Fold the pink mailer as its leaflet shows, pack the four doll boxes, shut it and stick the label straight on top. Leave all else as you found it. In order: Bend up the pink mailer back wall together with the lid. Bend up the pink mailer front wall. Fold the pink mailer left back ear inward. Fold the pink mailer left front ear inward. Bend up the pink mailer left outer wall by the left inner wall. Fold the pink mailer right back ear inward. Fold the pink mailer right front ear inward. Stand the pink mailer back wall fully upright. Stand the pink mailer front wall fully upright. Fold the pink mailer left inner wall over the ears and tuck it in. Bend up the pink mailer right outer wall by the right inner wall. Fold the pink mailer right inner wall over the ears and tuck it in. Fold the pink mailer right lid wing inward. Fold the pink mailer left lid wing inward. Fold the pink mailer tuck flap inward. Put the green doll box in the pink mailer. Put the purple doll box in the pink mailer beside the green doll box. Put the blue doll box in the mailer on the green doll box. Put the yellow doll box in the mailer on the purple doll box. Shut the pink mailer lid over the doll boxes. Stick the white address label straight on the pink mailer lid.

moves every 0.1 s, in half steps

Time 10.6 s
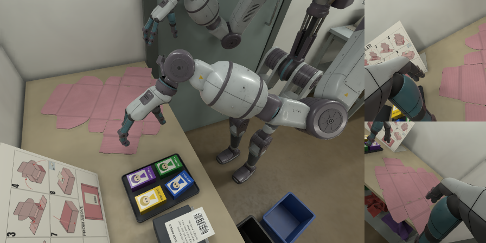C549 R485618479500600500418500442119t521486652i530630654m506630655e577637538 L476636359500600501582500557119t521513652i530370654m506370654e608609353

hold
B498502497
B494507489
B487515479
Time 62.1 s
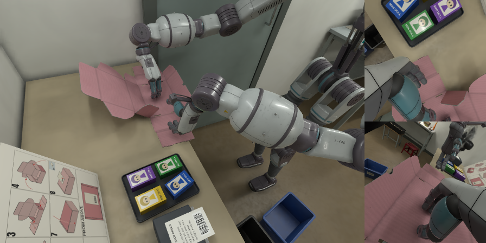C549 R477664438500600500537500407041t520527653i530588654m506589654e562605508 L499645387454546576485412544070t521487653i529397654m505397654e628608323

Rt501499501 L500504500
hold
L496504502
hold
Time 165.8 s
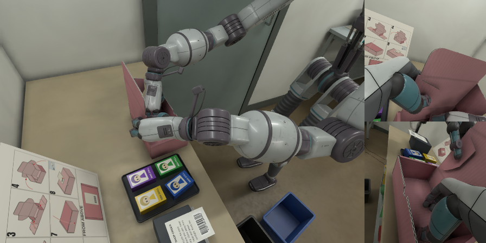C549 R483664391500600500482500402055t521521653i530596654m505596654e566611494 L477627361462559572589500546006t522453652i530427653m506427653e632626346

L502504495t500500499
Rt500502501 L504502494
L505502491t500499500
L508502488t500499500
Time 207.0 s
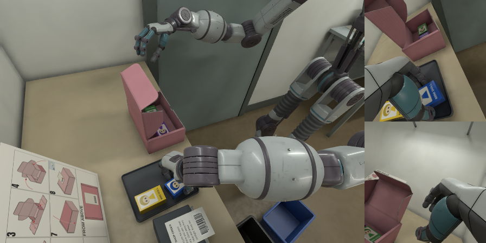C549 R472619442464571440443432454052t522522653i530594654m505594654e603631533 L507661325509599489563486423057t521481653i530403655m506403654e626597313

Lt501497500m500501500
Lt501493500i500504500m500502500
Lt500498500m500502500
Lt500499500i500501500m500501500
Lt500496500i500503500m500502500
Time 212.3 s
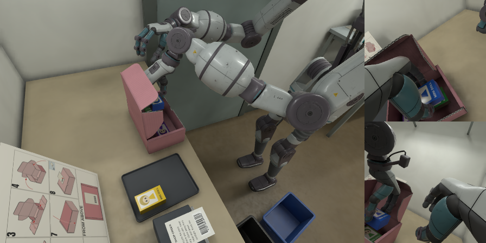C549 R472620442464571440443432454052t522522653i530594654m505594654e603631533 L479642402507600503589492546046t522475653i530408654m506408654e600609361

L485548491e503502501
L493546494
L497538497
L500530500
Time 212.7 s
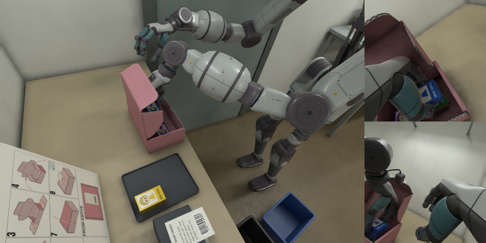C549 R472620442464571440443432454052t522522653i530594654m505594654e604631533 L477651401506600503589493546046t522475653i530408654m506408654e601610362

L500514500
L500504500t501493499i499505499m500502499
Lt500498500i500502500m500501500
Lt500501500i500499500m500499500
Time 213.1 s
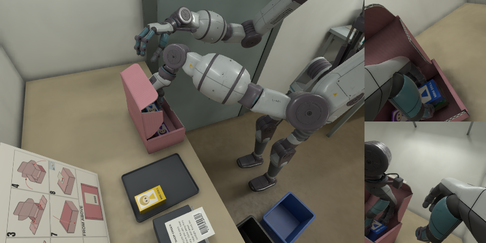C549 R472620442464571440443432454052t522522653i530594654m505594654e604631533 L477653401506600503589493546047t522475653i530408654m506408654e602611362

hold
hold
hold
Lt500502500i500498500m500497500
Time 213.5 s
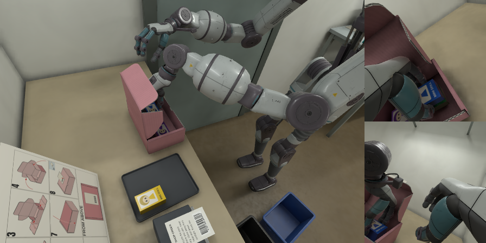C549 R472620442464571440443432454052t522522653i530594654m505594654e604631533 L477653401506600503589493546049t521476653i530407655m506407654e602611362

Lt500503500i500497500m500496500
Lm500496500
Lm500497500
hold
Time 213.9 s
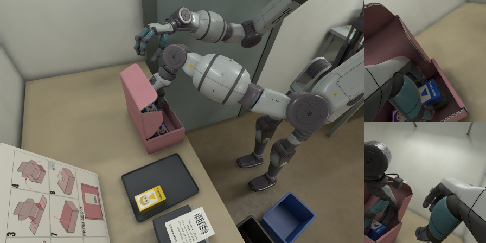C549 R472620442464571440443432454052t522522653i530594654m505594654e604631533 L477653401506600503589493546055t521479653i530404655m506403654e602611362

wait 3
Lm500501500
L500498500
hold
Lm500501500
Lt500501500
hold
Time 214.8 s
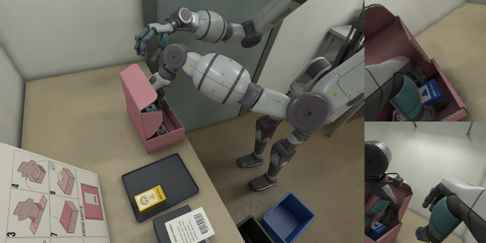C549 R472620442464571440443432454052t522522653i530594654m505594654e604631533 L477653401506600503589493546055t521479653i530404655m506404654e602611362

L502494499
L503464501
L508432503t500501500
L528428515
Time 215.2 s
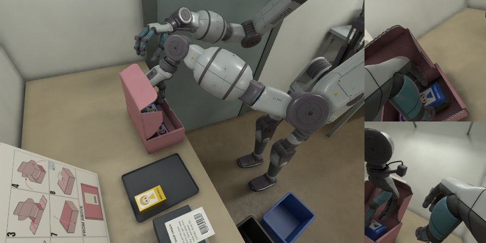C549 R472619442464571440443432454052t522522653i530594654m505594654e603631533 L479643401505600503589494546056t521480653i530404655m506404654e601610361

L552444526t500501500i500499500m500499500e511506485
L573462531e523518482
L583470522499502498500
L579484487494516496500
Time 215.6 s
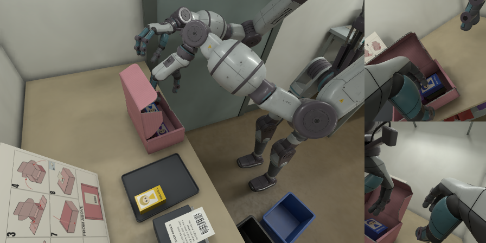C549 R472620442464571440443432454052t522522653i530594654m505594654e604631533 L494635406505600502590494544057t521481653i530403655m506403654e606613357

L569490448488530496500
L566498417487538495500
L564500403487540495500e565484389
L562502399485540495500e571474387
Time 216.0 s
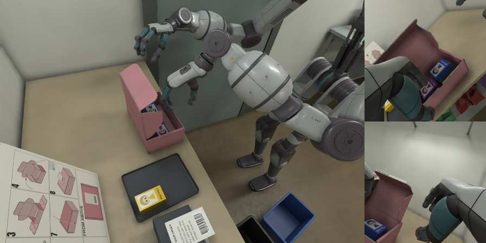C549 R472620442464571440443432454052t522522653i530594654m505594654e603631533 L509634388506599490598496518057t521481653i530403655m506403654e619613337

L561502400485540495500e575470392
L556500399485540495500e575466398
L549500398485540495500e573460403
L527496396490542496500
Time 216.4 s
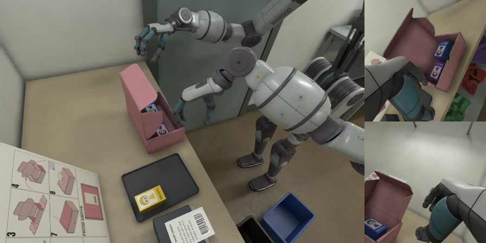C549 R472620442464571440443432454052t522522653i530594654m505594654e604631533 L520634367503597476599494488057t521481653i530403655m506403654e635606315

L501494396493546494500
L473492397495548493500
L452488399495548493500
L441486397497550493500
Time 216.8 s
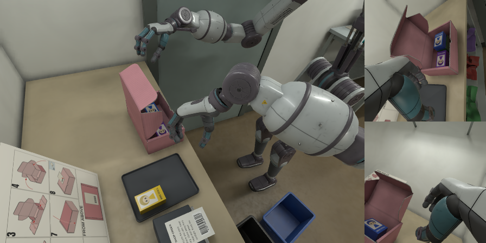C549 R472620442464571440443432454052t522522653i530594654m505594654e604631533 L511631342497596472586488450057t521481653i530403655m506403654e638591302

L437486398498550494500
L439486398498548494500
L439486398496548495500
L440484399496550495500
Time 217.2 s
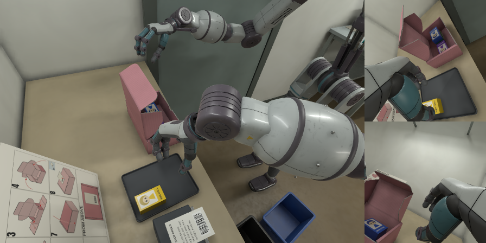C549 R472620442463571440443432454052t522522653i530594654m505594654e604631533 L499629322491596472565484426057t521481653i530403655m506403654e630583301

L443486409496546495500
L464492443497528497500
L488498481497510499500
hold
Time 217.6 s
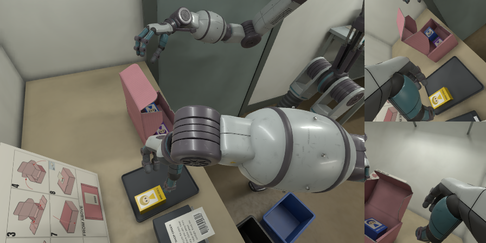C549 R472620442464571440443432454052t522522653i530594654m505594654e603631532 L493628312488596473550482415057t521481653i530403655m506403654e619578304

hold
L500498500498500501500
L500502500
L494520500
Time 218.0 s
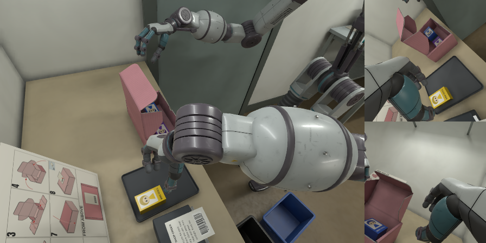C549 R472620442464571440443432454052t522522653i530594654m505594654e604631533 L493627312488595472550482415057t521481653i530403655m506403654e620578304

L482552499503502501500
L474576500
L471582499503502501500
L476576499501502502500
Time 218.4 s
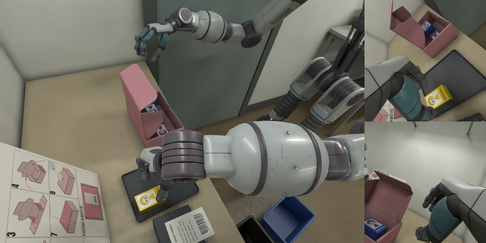C549 R472620442464571440443432454052t522522653i530594654m505594654e604631533 L487643312487596475549484414057t521481653i530403655m506403654e615582310

L483568500501502502500
L489558500
L496548500
L500544500
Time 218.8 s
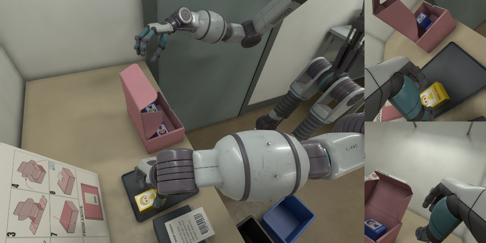C549 R472620442464571440443432454052t522522653i530594654m505594654e603631533 L485655312486596475548485414057t521481653i530403655m506403654e611585316

L502544499
L502534499
L501516502
hold
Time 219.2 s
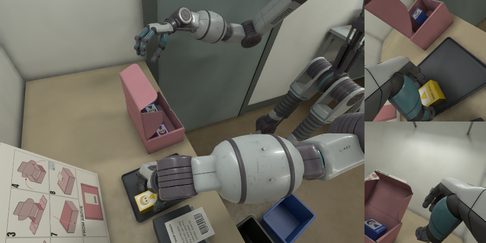C549 R472620442464571440443432454052t522522653i530594654m505594654e603631533 L485661312486596475548485414057t521481653i530403655m506403654e610588319

hold
Lt500499500
Lt500496500i500503500m500501500
Lt501492500i500505500m500502500
Lt501491499i500506499m500503499
Lt500491499i500505499m500504499
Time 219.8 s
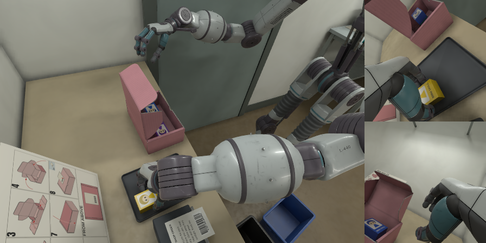C549 R472620442464571440443432454052t522522653i530594654m505594654e604631533 L485661312486596475549485414049t522475653i530407654m506405654e610588319

Li500506499
Lm500503500
Lt501493499m500503500
hold
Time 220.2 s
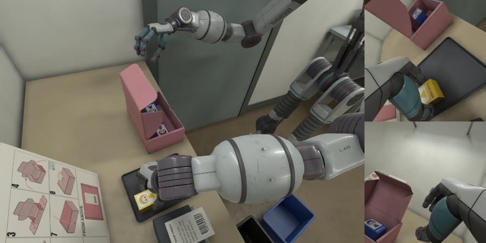C549 R472620442464571440443432454052t522522653i530594654m505594654e603631533 L485661312486596475549485414047t521474653i530407654m506407654e610588319

Li500506499
hold
hold
L500466500
L499434498e508476473
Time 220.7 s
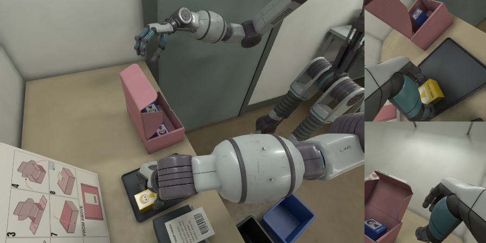C549 R472620442464571440443432454052t522522653i530594654m505594654e604631533 L485659312486596475548484414047t522474653i530407654m506407654e611587318

L503412490e511466468
L514418486e517472467
L520428496503492501500e532486463
L533448517503482501500
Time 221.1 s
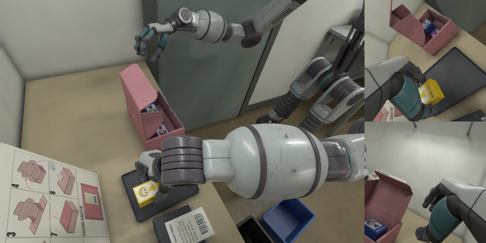C549 R472620442464571440443432454052t522522653i530594654m505594654e604631533 L488641311486596475551485415047t522474653i530408654m506407654e615582310

L550468553503470503500
L560480584503460503500
L566492598503456503500
L565494601504456505500
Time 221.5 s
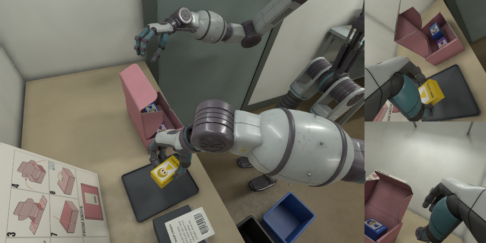C549 R472620442464571440443432454052t522522653i530594654m505594654e603631533 L500636326492596473572487432047t522474653i530408654m506407654e631587302

L562496600504456505500
L562496598503456503500
L561496596503456503500
L556496596503456503500
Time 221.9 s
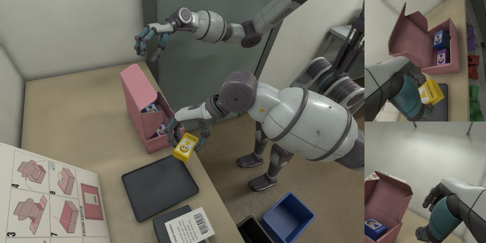C549 R472620442464571440443432454052t522522653i530594654m505594654e603631533 L514635347498596473591491459047t522474653i530408654m506407654e640594303

L542498593503454503500
L522498590503454503500
L494500587502450499500
L472500585501446497500
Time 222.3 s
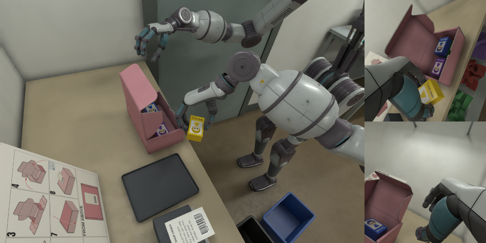C549 R472619442464571440443432454052t522522653i530594654m505594654e603631533 L520634366505597476600494493047t522474653i530408654m506407654e635605314

L450502583499444498500
L438502581499444498500e395518614
L433500579498444496500e395504618
L438500571498448496500e407498616
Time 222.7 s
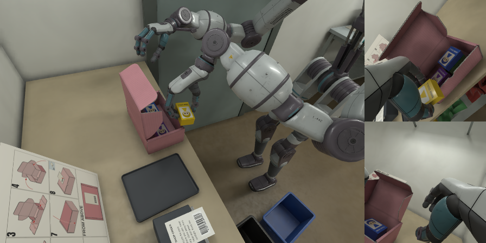C549 R472620442464571440443432454052t522522653i530594654m505594654e603631533 L509634384516597481593492535047t522474653i530408654m506407654e615610338

L462500546497468499500e444496575
L486500519e478496526
L498500501498498501500
hold
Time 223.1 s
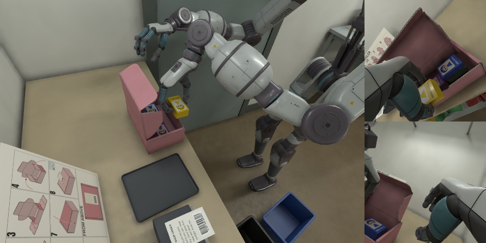C549 R472620442464571440443432454052t522522653i530594654m505594654e604631533 L504634390519597482587492549047t522474653i530408654m506407654e607609347

hold
hold
hold
hold
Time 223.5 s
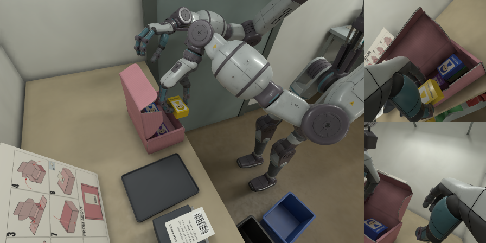C549 R472620442464571440443432454052t522522653i530594654m505594654e604631533 L504635390519597482587492549047t522474653i530408654m506407654e607609347

L500500500
hold
L498500501
hold
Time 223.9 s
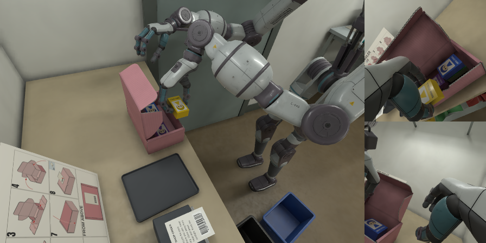C549 R472620442464571440443432454052t522522653i530594654m505594654e603631532 L504635390519597482587492549047t522474653i530408654m506407654e607609348

hold
L474510485
L447520470
L436524466
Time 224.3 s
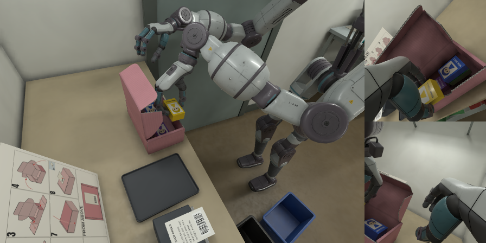C549 R472619442463571440443432454052t522522653i530594654m505594654e604631533 L498637387519597482587492549047t522474653i530408654m506407654e605608348

L440526468
L455534475
L469544482
L483548490e503504503
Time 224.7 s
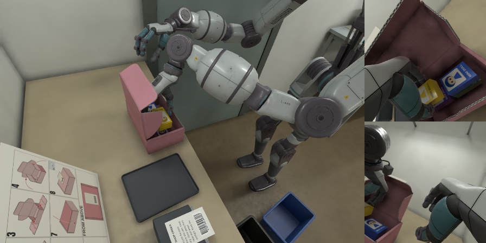C549 R472620442464571440443432454052t522522653i530594654m505594654e603631533 L488644381520596482587491549047t522474653i530408654m506407654e602606351

L491546495i499506500m500503499e506508500
L497538497e507508501
L502530499
L500512500
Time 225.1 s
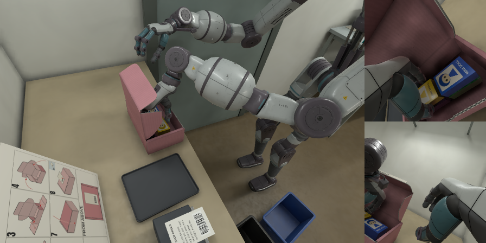C549 R472620442464571440443432454052t522522653i530594654m505594654e603631533 L487652381519597482587492549047t522474653i530408655m506407654e603607352

Lt501494499i500504499
Lt500498500i500501500m500501500
Lt500501500i500499500m500499500
L499502498
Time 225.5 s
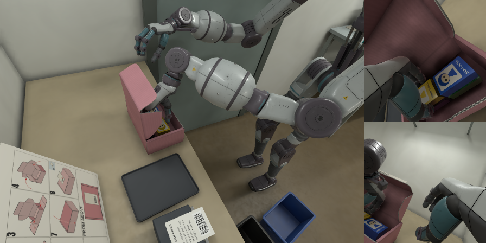C549 R472620442464571440443432454052t522522653i530594654m505594654e604631533 L487653381519597482587492549048t521475653i530407655m506407654e603608352

hold
hold
L500500500t500502500i500498500m500497500
Lt500503500i500497500
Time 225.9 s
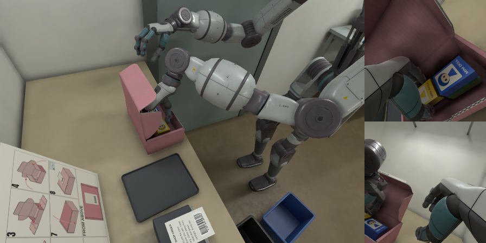C549 R472620442464571440443432454052t522522653i530594654m505594654e604631533 L487653381519597482587492549050t521476653i530406655m506406654e603608352

Lm500497500
Lt500501500i500499500m500498500
Lm500498500
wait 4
L501500497
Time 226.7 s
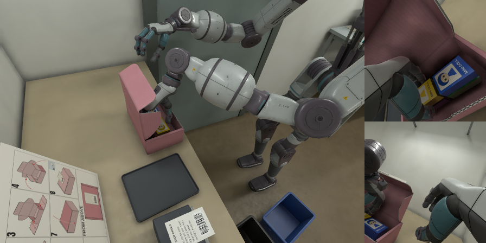C549 R472620442464571440443432454052t522522653i530594654m505594654e603631533 L487653381519597482587492549055t521478653i530404655m506403654e603608352

Lm500500499
hold
L500500500
hold
L500492500m500500501
L500462500500502500500
